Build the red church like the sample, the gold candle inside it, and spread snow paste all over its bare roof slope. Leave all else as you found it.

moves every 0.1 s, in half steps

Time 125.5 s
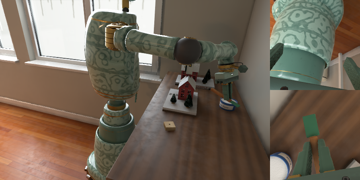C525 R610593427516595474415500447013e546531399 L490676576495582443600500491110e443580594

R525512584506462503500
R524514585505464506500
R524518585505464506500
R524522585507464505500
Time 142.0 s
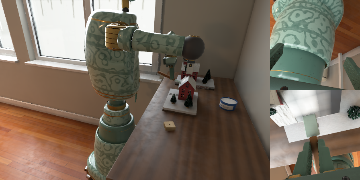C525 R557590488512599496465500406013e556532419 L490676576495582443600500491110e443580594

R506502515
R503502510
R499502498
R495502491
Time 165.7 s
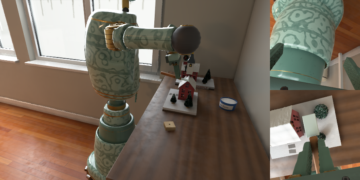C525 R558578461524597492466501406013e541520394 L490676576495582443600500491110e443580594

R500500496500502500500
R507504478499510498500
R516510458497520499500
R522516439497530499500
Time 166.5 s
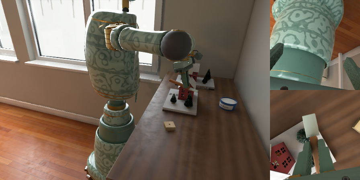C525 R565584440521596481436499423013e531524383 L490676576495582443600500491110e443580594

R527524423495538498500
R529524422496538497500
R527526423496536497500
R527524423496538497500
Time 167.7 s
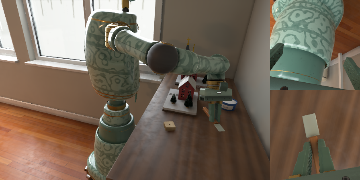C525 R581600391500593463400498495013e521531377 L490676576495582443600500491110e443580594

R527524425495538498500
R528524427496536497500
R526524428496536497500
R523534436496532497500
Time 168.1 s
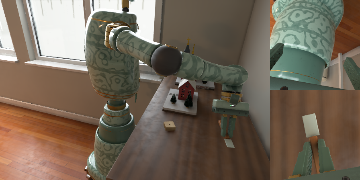C525 R586606375491592462402499522013e525534380 L490676576495582443600500491110e443580594

R519544450496526497500
R512550471496516497500
R506548490
R503538501
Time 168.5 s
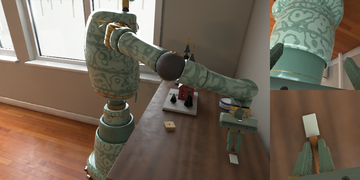C525 R589615367486591461406501535013e529540384 L490676576495582443600500491110e443580594

R501526502
R499514503
R499504503
hold
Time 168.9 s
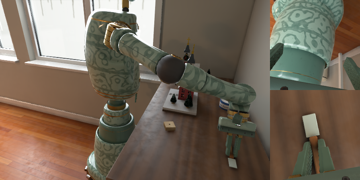C525 R589619367487591461406501534013e530542385 L490676576495582443600500491110e443580594

hold
hold
R500498500500500500527
R502498499
hold
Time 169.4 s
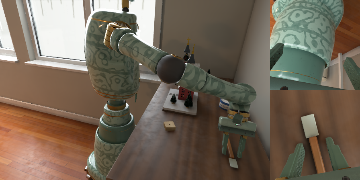C525 R589619367487591461406501534040e530542385 L490676576495582443600500491110e443580594

R500498500
hold
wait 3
R500480504
R502456508500500500503
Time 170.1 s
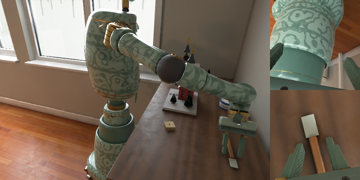C525 R589617368487591461406501534040e530541384 L490676576495582443600500491110e443580594

R502430512
R502416512500500500540
R501414511500500500540
R501420506500500500537
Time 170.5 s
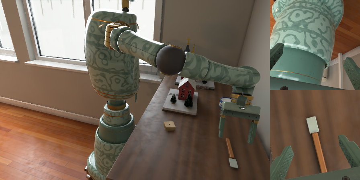C525 R590602370487591461406501534083e528533382 L490676576495582443600500491110e443580594

R499438503
R500458500
R500480500
hold
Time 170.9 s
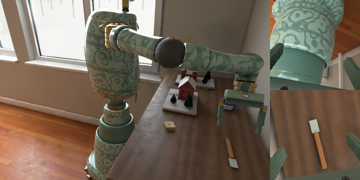C525 R590592371487591461406501534110e527529381 L490676576495582443600500491110e443580594

hold
hold
hold
hold
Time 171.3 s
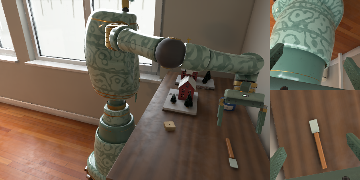C525 R590592371487591461406501534110e527529381 L490676576495582443600500491110e443580594

hold
hold
hold
hold
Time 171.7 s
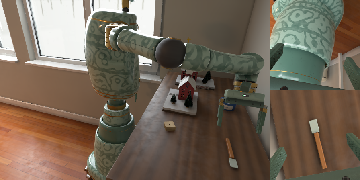C525 R590592371487591461406501534110e527529381 L490676576495582443600500491110e443580594

done
